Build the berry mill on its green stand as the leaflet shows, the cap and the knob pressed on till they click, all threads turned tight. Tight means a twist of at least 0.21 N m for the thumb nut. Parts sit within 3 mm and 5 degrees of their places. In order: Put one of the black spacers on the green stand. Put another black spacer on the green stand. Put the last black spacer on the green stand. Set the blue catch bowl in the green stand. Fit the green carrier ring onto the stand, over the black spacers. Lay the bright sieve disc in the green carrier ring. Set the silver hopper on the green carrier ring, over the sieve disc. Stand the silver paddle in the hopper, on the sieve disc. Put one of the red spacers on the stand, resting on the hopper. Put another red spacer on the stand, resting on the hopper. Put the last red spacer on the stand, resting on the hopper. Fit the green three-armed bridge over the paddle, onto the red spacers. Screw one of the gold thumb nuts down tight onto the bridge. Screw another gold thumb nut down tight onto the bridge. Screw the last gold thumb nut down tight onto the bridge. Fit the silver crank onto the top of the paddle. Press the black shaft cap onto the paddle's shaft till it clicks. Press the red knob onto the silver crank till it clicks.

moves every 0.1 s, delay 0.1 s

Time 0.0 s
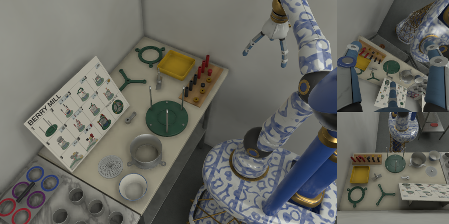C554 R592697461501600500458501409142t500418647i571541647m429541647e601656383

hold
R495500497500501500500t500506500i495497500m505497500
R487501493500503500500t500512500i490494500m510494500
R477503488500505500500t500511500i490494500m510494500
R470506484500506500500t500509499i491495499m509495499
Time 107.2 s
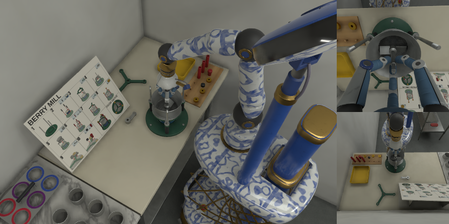C554 R500760457499600499412499452016t500484647i514508647m487508647e562655424

Rm496502500
Rm498501500
hold
hold
R504495506500503500500
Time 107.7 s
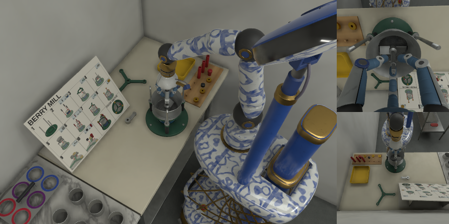C554 R500760457499600499412499452025t500479647i518510647m483510647e562655424

R509491514500507500500
R517494526500512500500
R524500537500515499500t500497500i502501500m497501500
R528504543500517499500
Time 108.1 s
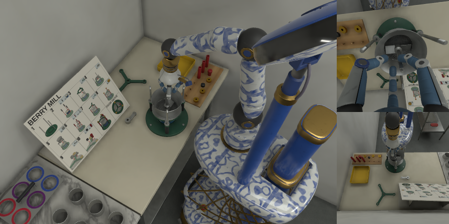C554 R507758467499600499406499466026t500479647i518511647m482511647e564655425

R529506545501517500500
R529507546501517500500m499501500
R529509546501516499500e483505511
R529511547501515499500
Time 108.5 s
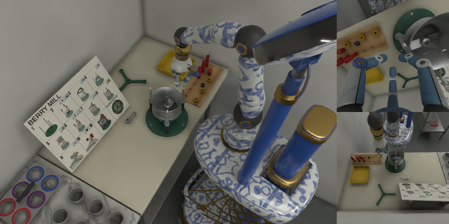C554 R518760484499600499401499488031t500476647i520512647m480512647e560656430

R529512546501515499500
R529513545501516500500
R528515545501517500500
R526517542501516500500
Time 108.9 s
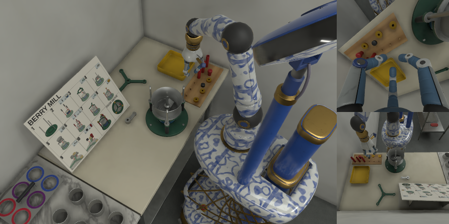C554 R532767506499600499401500514031t500476647i520512647m480512647e551661440

R524517537501515499500
R520515529501513499500
R514511521501509500500
R507506511501505500500
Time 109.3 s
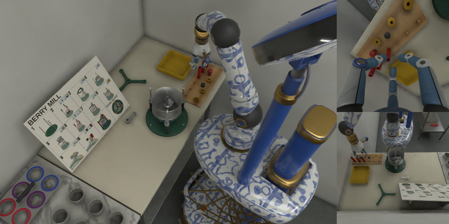C554 R540773518500600499405500531031t500476647i520512647m480512647e546667450

R502502504
hold
hold
R500508500
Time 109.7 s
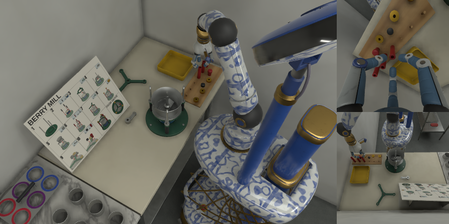C554 R542774520500600500406500534031t500476647i520512647m480512647e546667451

R500516501
R500518501e492507507
R499515500e493506505
R500509499e496503503
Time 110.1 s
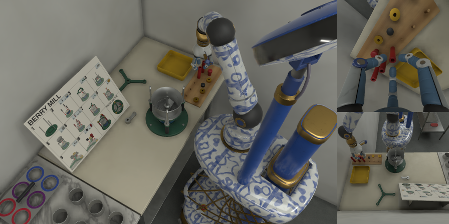C554 R542780520500600500406500534031t500476647i520512647m480512647e543670454

hold
R500500500
Rt500503500i497498500m502499500
Rt500505500i495497500m504497500
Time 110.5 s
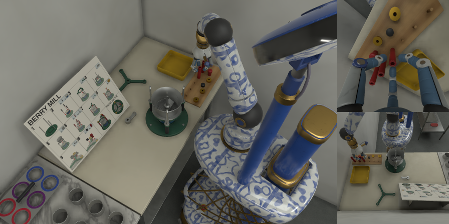C554 R542782520500600500406500534031t500476647i520512647m480512647e543670454

Rt500505500
Rt500505500i495497500m504497500
Rt500505500i495497500m504498500
Rt500505500i495497500m505498500
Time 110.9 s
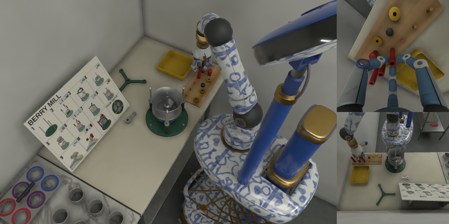C554 R542782520500600500406500534017t500484647i514508647m485509647e543670454

Rt500505500i495497499m505498500
Rt500503498i495497497m504498498
Rt500508495i488493492m511493493
Rt500514492i481489487m518489488
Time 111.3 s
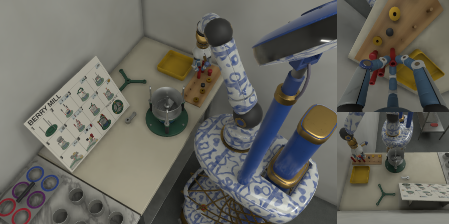C554 R542781520500600500406500534014t500485647i512507647m486508647e543670454

Rt500516491i479488486m520489487
Rt500515492m519490488
Ri480488487
hold
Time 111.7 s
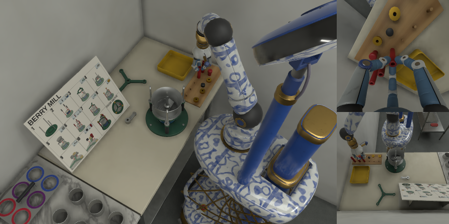C554 R542782520500600500406500534011t500486646i511507646m487506646e543670454

hold
R500490500
R500480499500499500500
R497476491500496501500
R493478483500491500500
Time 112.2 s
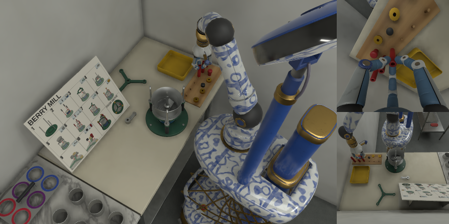C554 R541776520500600500405500532011t500486646i511507646m487506646e546667451

R488478472500485500500
R484476464500482500500
R484471462500482499500
R485466465499484499500
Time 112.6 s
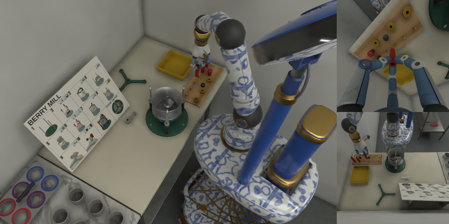C554 R536766507500600501401499511011t500486646i511507646m487506646e555659437

R486462468499486500500
R487461469499487500500
R487460468499488499500i481487487m519491489
R486460468499488499500
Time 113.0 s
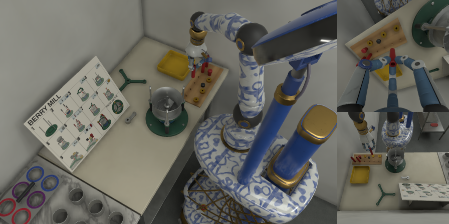C554 R529748492500600502401500488011t500486646i511507646m487507646e570655427

R485462467499486500500
R485466466499485500500
R484474464499483499500
R484483464499482499500
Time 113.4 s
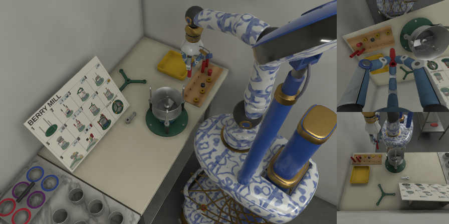C554 R522733477500600502406501467011t500486646i512506646m488507646e581654422

R486490470499484500500
R490495477499487500500
R494499487
hold
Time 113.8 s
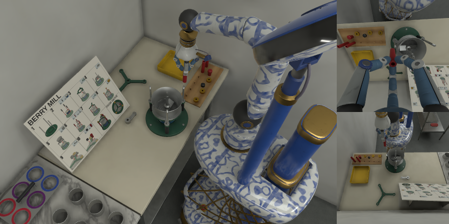C554 R518731468500600502413501450011t500486646i512506646m488507646e584654421

hold
hold
R501504501498499500500
R502508502497499501500
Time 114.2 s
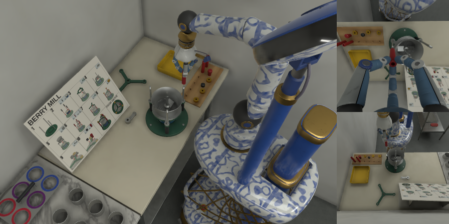C554 R518732467500600500414500450011t500486646i512506646m488507646e583654421

R501509502
R501507501499500500500
R500507500
R500507500
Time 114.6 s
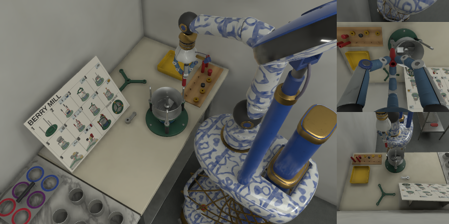C554 R518735468500600498414499449011t500486646i512506646m488507646e582654421

R500508500
R500509500
R500510500
R500513500
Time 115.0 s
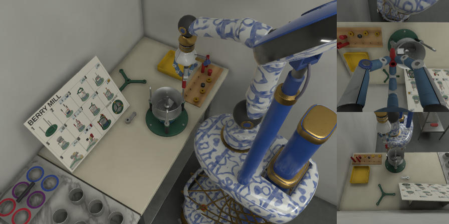C554 R518739468500600498414499449011t500486646i512506646m488507646e581654422

R500520500
R500526500
R500531500
R500532500
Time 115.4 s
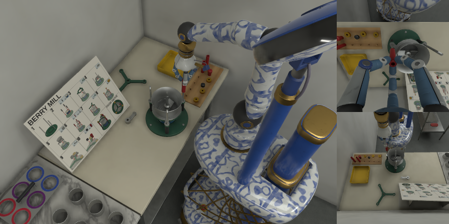C554 R518748468500600498414499449011t500486646i512506646m488507646e577654423

R501528500
R500522500
R500516500
R500511500
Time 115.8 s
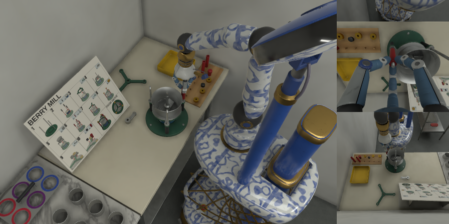C554 R518760468500600498414499449011t500486646i512506646m488507646e571654424

R500506500
hold
hold
Rt500508496i489494494m510495495
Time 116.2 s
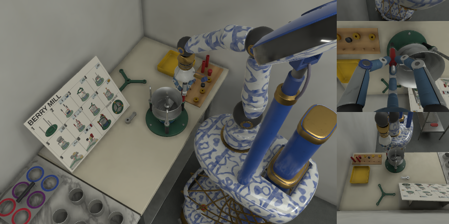C554 R518762468500600498414499449013t500485646i513507647m487507646e570654424

Rt500501500i499500500m501500500
Rt500499500i501500500m499500500
Rt500498500i501500500m499501500
Rt500498499i501501499m498501499
R500500500t500497500i502501500m498501500
Rt500497500i503502500m497502500
Rt500498500i504502500m498501500
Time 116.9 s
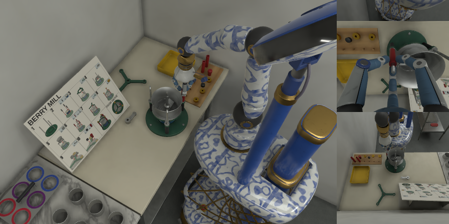C554 R518762468500600498414499449020t500482646i515508647m484509646e570654424

hold
Rt500499501m499501501
Ri500501500
Rt500499501i500501500
Rt500499500
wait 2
R500489500t500497500i503502500m497502500
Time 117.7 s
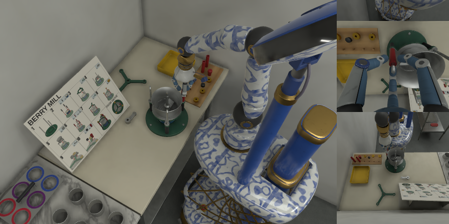C554 R518762468500600498414499449025t500479647i518510646m482510647e570654424

R501477501
R503467505500502500500i502501500
R505464512500505500500
R511480526500509500500
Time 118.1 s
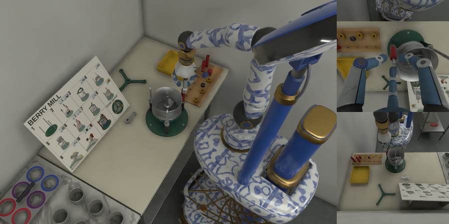C554 R519751469499600498413499451031t500477647i520512647m480512647e577654423

R518502540500514499500
R521515547500517499500
R521518547501517499500
R521519547501517499500
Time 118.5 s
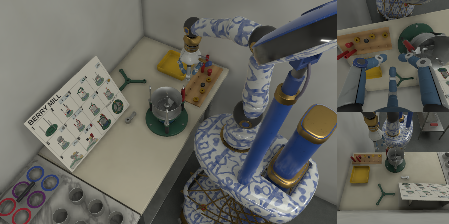C554 R528753488500600498404499473031t500477647i520512647m480512647e568655427

R521519547501517500500e464509520
R521519547502517500500
R521519547502517499500
R522519547501517499500
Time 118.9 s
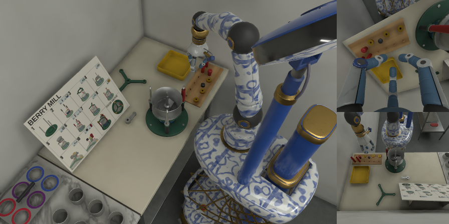C554 R536760505500600498400500494031t500477647i520512647m480512647e553660438

R521519547501516500500
R520518544502516500500
R518518539502514500500
R512519528502510500500
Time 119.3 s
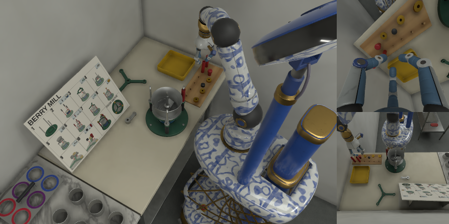C554 R545769526500600499402500520031t500477647i520512647m480512647e546668454

R507519516501506500500
R503512506
hold
R500500500501500500500
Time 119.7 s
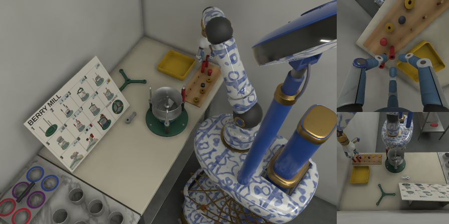C554 R547774530500600499403500525031t500477647i520512647m480512647e544672459

hold
R500501500
R500508500
R500516501
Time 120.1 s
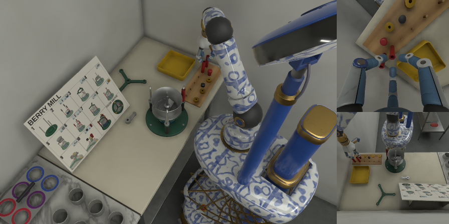C554 R547775530500600500403500525031t500477647i520512647m480512647e544672459

R500518501
R500516501501500500500
R500509500
hold
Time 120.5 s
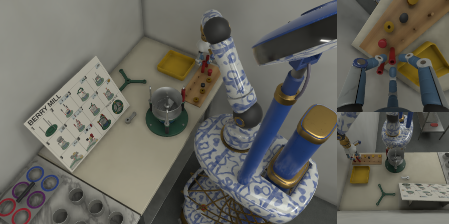C554 R547782530500600500403500525031t500477647i520512647m480512647e543674462

hold
Rt500503500i498499500m503498500
Rt500505500i496498500m505497500
Rt500505500i496498500
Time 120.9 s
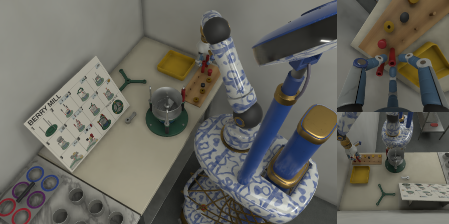C554 R547782530500600501403500525027t500479647i519511647m482511647e543674462

Rt500505500i496498500m505497500
Rt500505500i496497500m505497500
Rt500505500i496497500m505497500
Rt500505500i496497500m505497500
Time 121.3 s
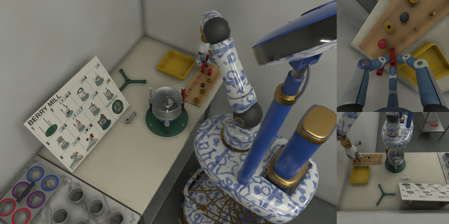C554 R547782530500600501403500525015t500485647i515508647m487508647e543674462

Rt500501499i498499499m502499499
Rt500507496i491495495m509494494
Rt500513493i484491490m517490489
Rt500516491i480489487m520488486
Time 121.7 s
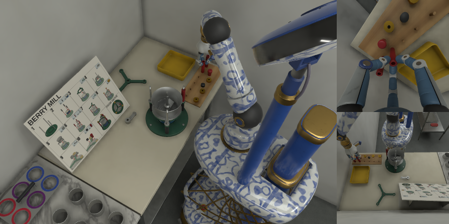C554 R547782530500600501403500525012t500486646i513507646m489506646e543674462

Rm519489487
hold
Rm519490488
hold
R500498500
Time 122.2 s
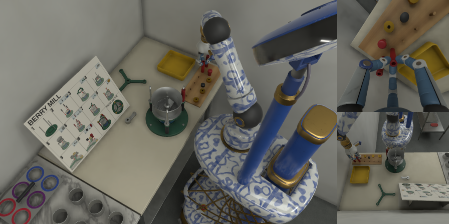C554 R547782530500600501403500525011t500487646i513507646m489506646e543674462

R500490500
R500480499e501494491
R498473494500498500500
R495470488500496500500
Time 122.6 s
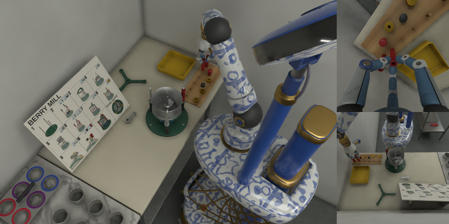C554 R547774530500600501403500524011t500487646i513507646m489506646e544671458

R490467479500494500500
R486465471499492500500
R483465465499490500500
R483466463499490500500
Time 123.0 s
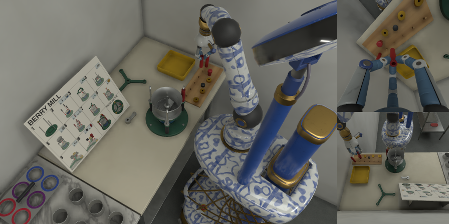C554 R541760518500600501401499513011t500487646i513507646m489506646e550662444

R482467462499491500500t500514493i480488487m519491489
R481469460499491499500
R480471459499491499500
R480473458499491500500
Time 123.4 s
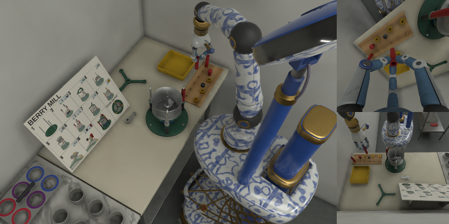C554 R532745499500600502400500498011t500487646i514507646m490506646e564656430

R479475457499491500500
R479476456499492499500
R478477456499492499500m519494489
R478478456499492500500
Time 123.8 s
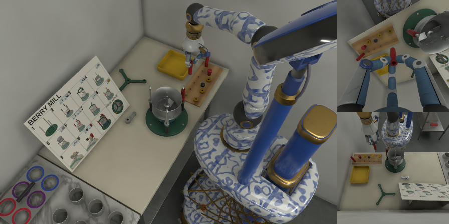C554 R524736483500600502401501487010t500488646i514508646m489504646e577654424

R479478456499492500500
R478479455499492500500m519496489
R477482454499491500500
R476487453499490500500e505500501
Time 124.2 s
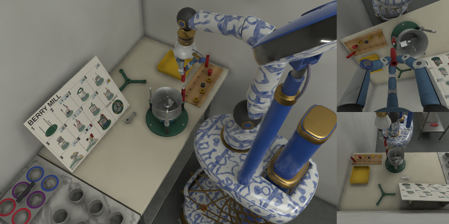C554 R514727465500600502403501475010t500488646i514508646m490504646e584654422

R476494452499489500500
R477501452499488500500
R478508455499488500500
R480512460499489500500t501513493i479486486m519497489
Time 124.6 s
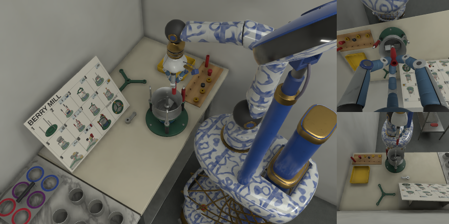C554 R504727445500600502409501459010t500488646i514508646m490505646e582654422

R485513470499491500500
R490510479499493500500
R495506489
R498502496t501507496i482492490m511499495
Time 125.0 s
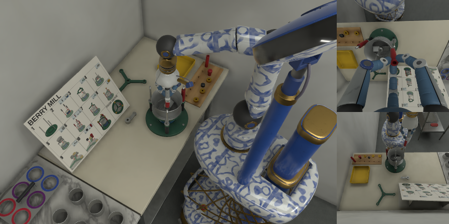C554 R499732435501600502413501450010t500489645i516506647m492506645e578654421

Rt501507496
Rt501507496
R500500500499500500500t501507497i479491488m511497495
R500503502496499499500
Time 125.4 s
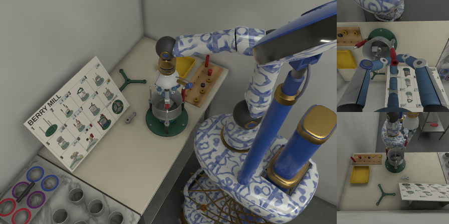C554 R499732435500600500413501450011t500488645i516507647m491507646e578654421

R500505504494499499500
R499505505494500499500
R499504504495500499500
R500505502
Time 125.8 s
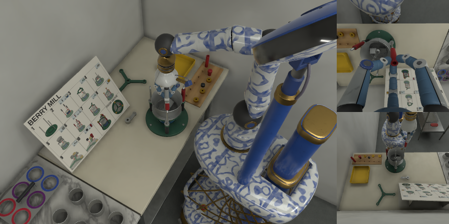C554 R499734437502600492414498450011t500488646i516508647m490507646e575654421

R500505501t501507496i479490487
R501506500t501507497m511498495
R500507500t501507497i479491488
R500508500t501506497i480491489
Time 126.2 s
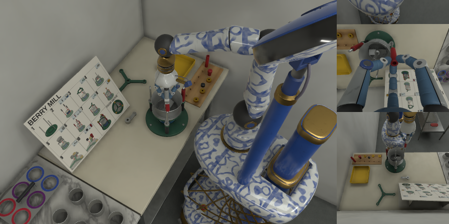C554 R499736437502600492414498450011t500488646i515508646m490507646e575654421

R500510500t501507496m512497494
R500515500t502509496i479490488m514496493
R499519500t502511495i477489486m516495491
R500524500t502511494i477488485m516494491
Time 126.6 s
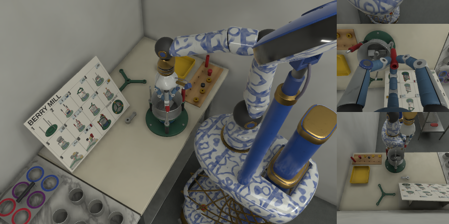C554 R499740437502600492414498450011t500488646i515508646m491507645e573654421

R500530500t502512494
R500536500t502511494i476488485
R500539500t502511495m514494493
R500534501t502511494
